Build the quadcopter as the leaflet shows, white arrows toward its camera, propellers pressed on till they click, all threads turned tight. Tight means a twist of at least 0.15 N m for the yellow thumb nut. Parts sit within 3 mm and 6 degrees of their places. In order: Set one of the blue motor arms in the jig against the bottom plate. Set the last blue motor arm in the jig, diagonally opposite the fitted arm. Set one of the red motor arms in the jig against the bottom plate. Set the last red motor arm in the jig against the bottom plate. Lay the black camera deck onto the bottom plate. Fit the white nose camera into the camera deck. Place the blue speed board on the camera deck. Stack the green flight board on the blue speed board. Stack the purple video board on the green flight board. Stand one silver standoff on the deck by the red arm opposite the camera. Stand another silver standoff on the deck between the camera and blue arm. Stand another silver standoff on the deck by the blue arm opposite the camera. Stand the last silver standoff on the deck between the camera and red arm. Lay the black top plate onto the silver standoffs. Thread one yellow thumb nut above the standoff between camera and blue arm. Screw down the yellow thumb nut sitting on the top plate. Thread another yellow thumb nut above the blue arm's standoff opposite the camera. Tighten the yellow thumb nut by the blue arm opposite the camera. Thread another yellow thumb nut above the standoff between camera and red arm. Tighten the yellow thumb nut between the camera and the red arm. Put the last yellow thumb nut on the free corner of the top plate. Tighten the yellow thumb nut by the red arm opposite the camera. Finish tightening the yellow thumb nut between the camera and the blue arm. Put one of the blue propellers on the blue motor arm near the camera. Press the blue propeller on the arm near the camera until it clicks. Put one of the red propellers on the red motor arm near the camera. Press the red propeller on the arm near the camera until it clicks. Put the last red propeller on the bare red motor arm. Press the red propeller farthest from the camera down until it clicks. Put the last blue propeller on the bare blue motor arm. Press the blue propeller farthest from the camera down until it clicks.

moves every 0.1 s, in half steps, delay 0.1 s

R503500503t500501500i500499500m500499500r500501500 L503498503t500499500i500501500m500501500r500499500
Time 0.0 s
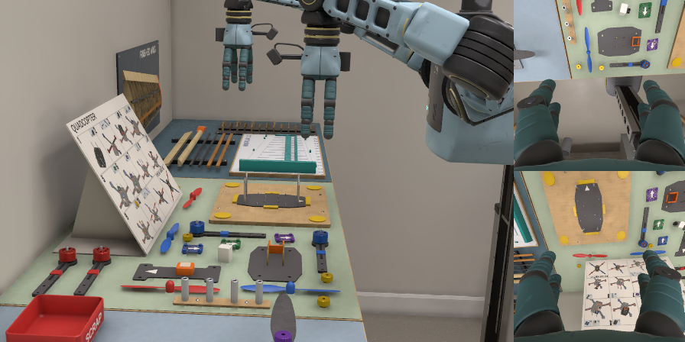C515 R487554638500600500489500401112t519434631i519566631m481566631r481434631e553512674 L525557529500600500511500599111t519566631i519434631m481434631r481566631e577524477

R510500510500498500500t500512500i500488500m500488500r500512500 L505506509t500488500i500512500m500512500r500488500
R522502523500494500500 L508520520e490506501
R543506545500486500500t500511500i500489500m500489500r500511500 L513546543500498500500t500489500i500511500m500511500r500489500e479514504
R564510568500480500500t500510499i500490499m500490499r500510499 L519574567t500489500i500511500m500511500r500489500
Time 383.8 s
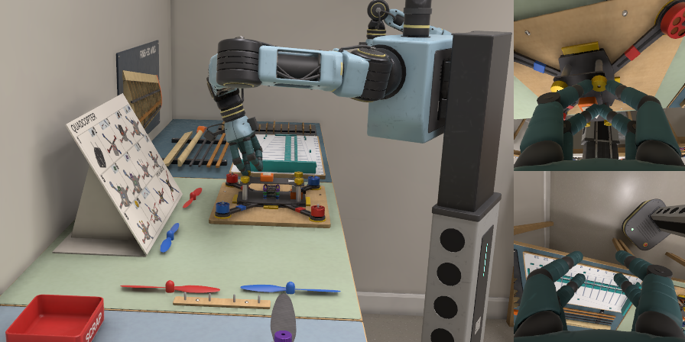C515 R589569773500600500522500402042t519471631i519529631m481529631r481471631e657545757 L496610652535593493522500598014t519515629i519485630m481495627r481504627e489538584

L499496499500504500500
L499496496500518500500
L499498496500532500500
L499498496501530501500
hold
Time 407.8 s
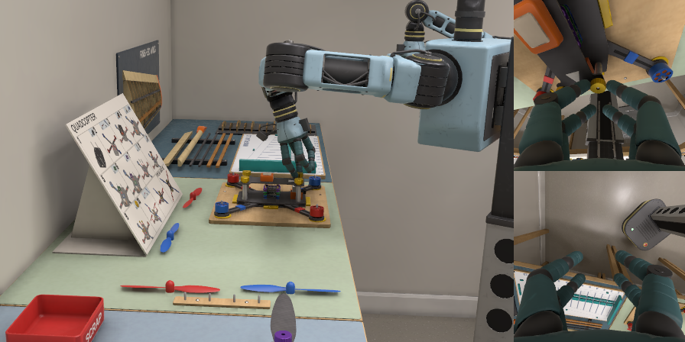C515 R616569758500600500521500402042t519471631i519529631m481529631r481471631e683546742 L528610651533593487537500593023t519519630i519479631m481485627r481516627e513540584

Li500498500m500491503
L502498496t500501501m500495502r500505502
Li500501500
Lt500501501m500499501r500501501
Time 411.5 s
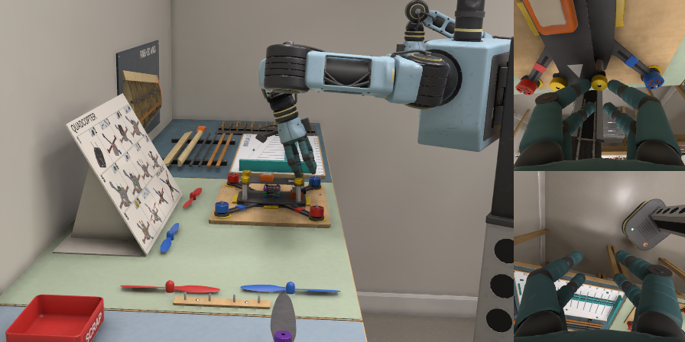C515 R616569758500600500521500402042t519471631i519529631m481529631r481471631e683546742 L529610651536593495515500599019t519517631i519482631m481488631r481512631e514540580

L502500496500506500500t500468481i500546466m500541466r500458466
L502498496500514500500t500468480i500546464m500536468
L500498494500522500500t500469481
L500498494500526500500r500465469
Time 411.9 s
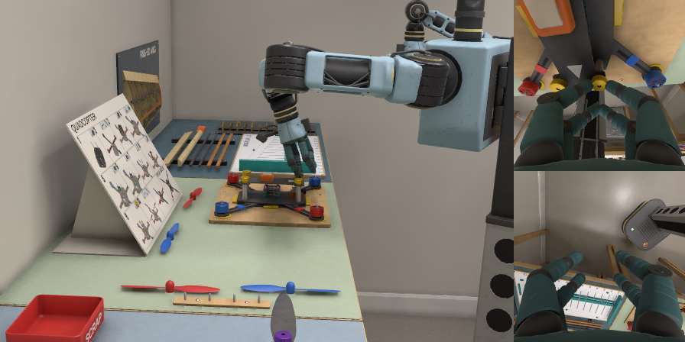C515 R616569758500600500521500402042t519471631i519529631m481529631r481471631e683546742 L529610651535593492521500598014t519515629i519485630m481496627r481505627e513540581

L500498494501522501500i500545464
hold
L500498497
hold
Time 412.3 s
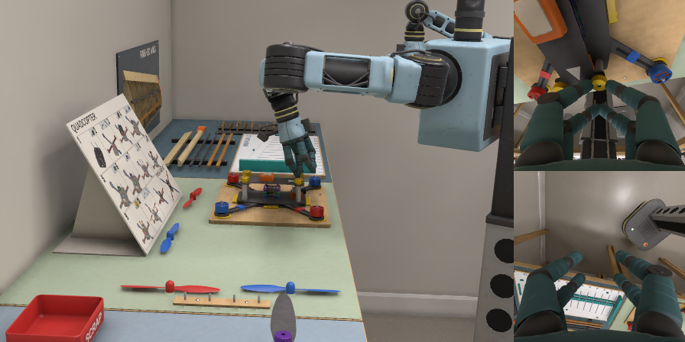C515 R616569758500600500521500402042t519471631i519529631m481529631r481471631e683546742 L529610650534593489530500595014t519515629i519484630m481495627r481505627e513540582

L500498497500502500500
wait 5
L500496497
Lt499470482i500546463
hold
hold
L499498496501510501500
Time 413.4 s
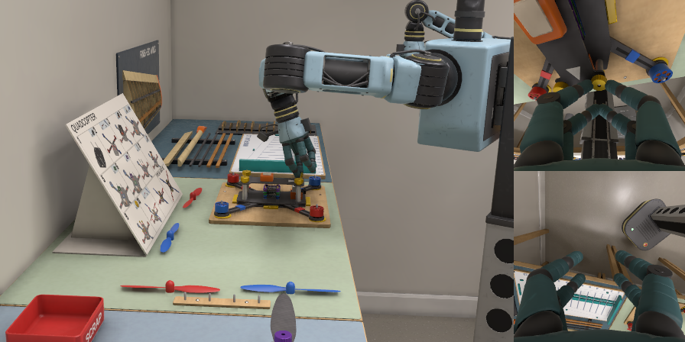C515 R616569758500600500521500402042t519471631i519529631m481529631r481471631e683546742 L529610650534593489531500595014t519515629i519485630m481495627r481505627e513540582

L499498493501526501500
L499498493500532500500
L500496494500524500500
L499498496
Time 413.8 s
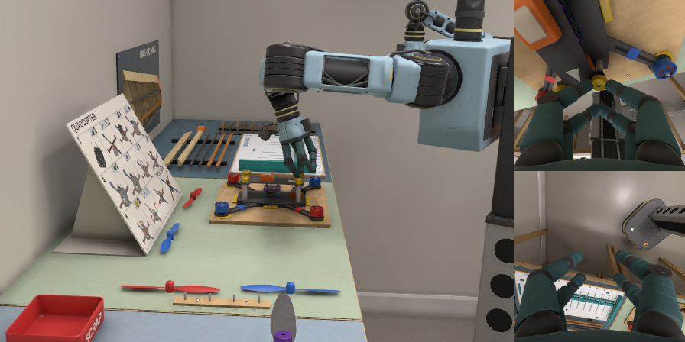C515 R616569758500600500521500402042t519471631i519529631m481529631r481471631e683546742 L529610650533593484543500590014t519515629i519484631m481495627r481505627e513540584

hold
L500500497500498500500
L499498499500494500500
hold
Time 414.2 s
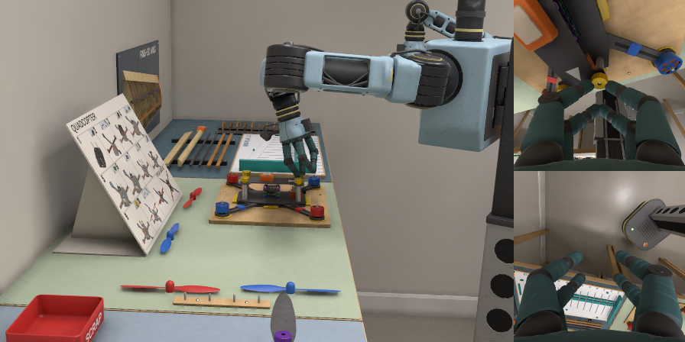C515 R616569758500600500521500402042t519471631i519529631m481529631r481471631e683546742 L530610650533593484543500590012t518515629i519486630m481495627r481505627e513540584

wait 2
L497498497
L496498498501498501500t500478489i501535477m500527480r500473480
L496496498t500493498i500512496m500509496r500491496
L496494498t500501500i500499500m500499500r500501500
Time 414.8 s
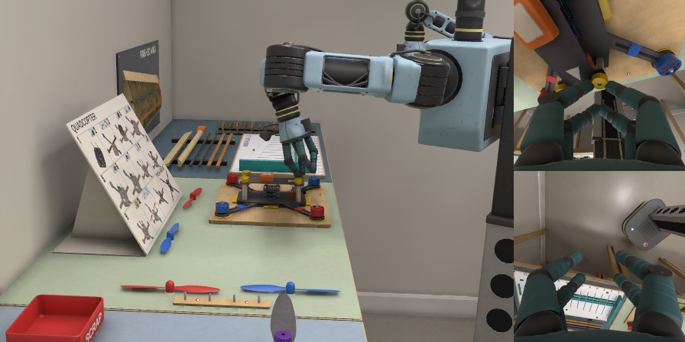C515 R616569758500600500521500402042t519471631i519529631m481529631r481471631e683546742 L529610650533593485542500591014t518515630i519485631m481495628r481505627e513540584

L497494497t500503500i500497500m500497500r500503500
L497490497t500505499i500495499m500494500r500506500
L500480497t500507500i500494499m500488501r500512501
L500472497t501507501i500494500m500487503r500513503
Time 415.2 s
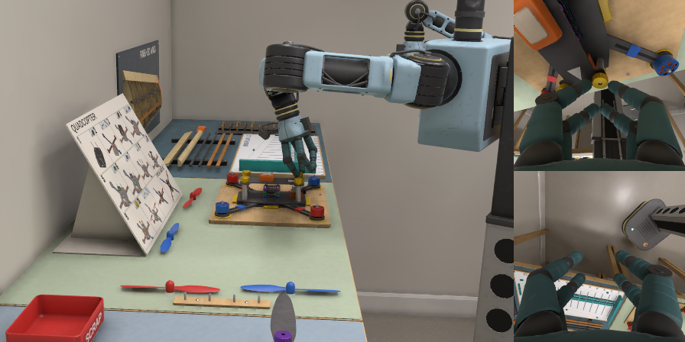C515 R616569758500600500521500402042t519471631i519529631m481529631r481471631e683546742 L529608650533593485542500591026t518522630i519479630m481487629r481513628e513540583

L503476497t501502502i500497501m500489503r500511503
Lm500493502r500507502
Lm500496501
L500498497
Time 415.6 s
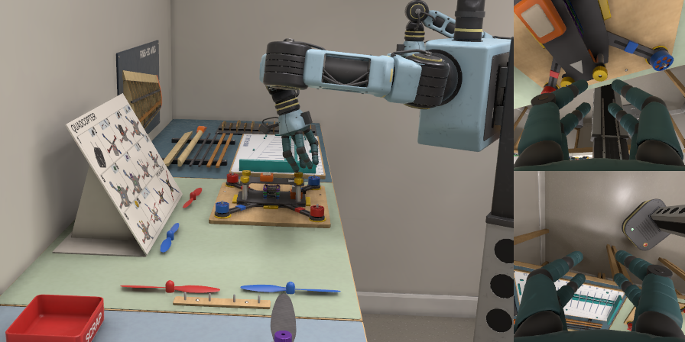C515 R616569758500600500521500402042t519471631i519529631m481529631r481471631e683546742 L529605650533593485541500591029t519523631i519477631m481478631r481522631e513539583

hold
Lt500498500i500502500m500501500r500499500
L500494489500498500500t500496499i500505499m500504499r500496499
L498488474t500492498i500511497m500511497r500489497
L496486440500494500500t500499500i500501500m500501500r500499500
L493490399501492501500r500502501
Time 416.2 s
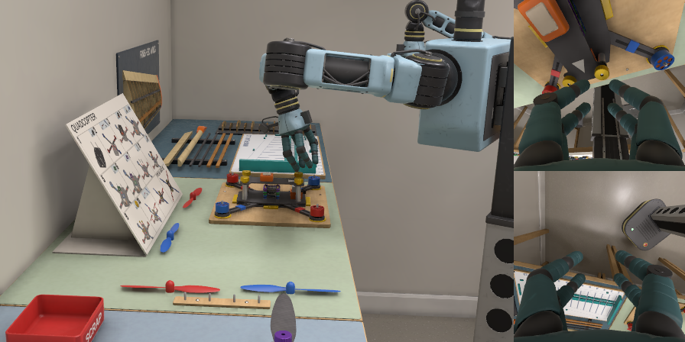C515 R616569758500600500521500402042t519471631i519529631m481529631r481471631e683546742 L529604648533593485541500591018t519518630i519483630m481483630r481517630e514538579

L490496361500488500500
L489502337500488500500
L488506324500486500500
L490510320499486501500
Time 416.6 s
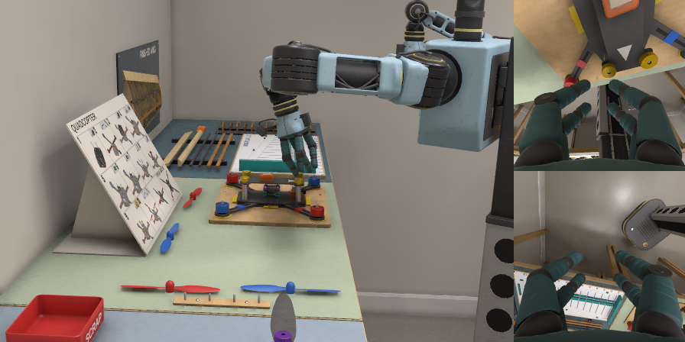C515 R616568758500600500521500402042t519471631i519529631m481529631r481471631e683546742 L527604626533594488535499594023t519520631i519480631m481480631r481520631e521540554

L490510320499486501500
L490510320497486500500
L490510320497486500500
L490510320497486500500e641542408
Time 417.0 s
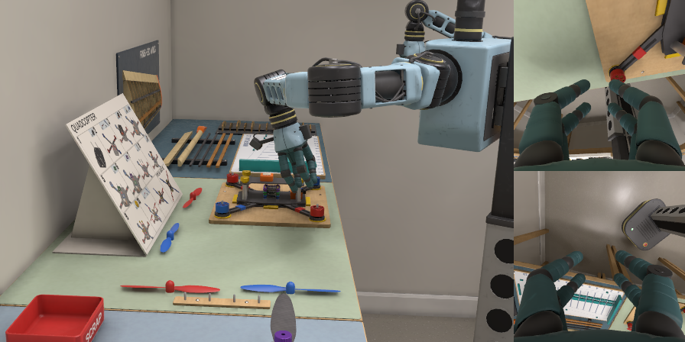C515 R616568758500600500521500402042t519471631i519529631m481529631r481471631e683546742 L524605593533594492525499597024t519520631i519480631m481480631r481520631e541546530

L490510320497486500500
L490512320497486500500e626522447
L490512320497486500500e612488461
L490510317497486500500e593468473
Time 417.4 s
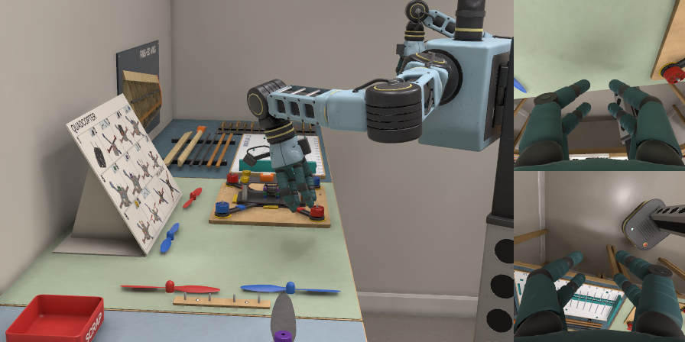C515 R616568758500600500521500402042t519471631i519529631m481529631r481471631e683546742 L522607567534594495518499598024t519520631i519480631m481480631r481520631e563551519

L489508316499486501500e578460481
L489510316497486503500e555460492
L488518327497486503500e534470495
L491528344496488501500e517484498
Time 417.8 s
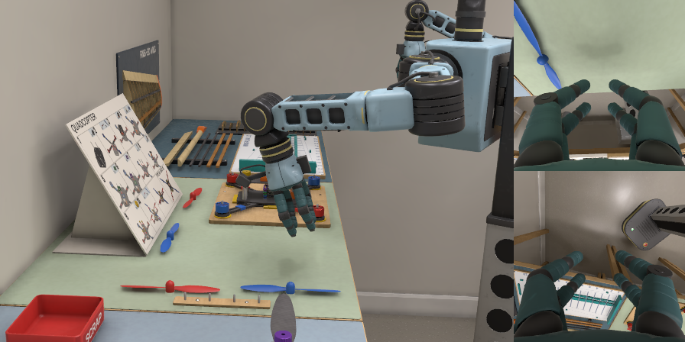C515 R616568758500600500521500402042t519471631i519529631m481529631r481471631e683546742 L520609538534594499509498600024t519520631i519480631m481480631r481520631e574544517

L492540381496492501500
L497544423
L498538460
L499522484499500501500
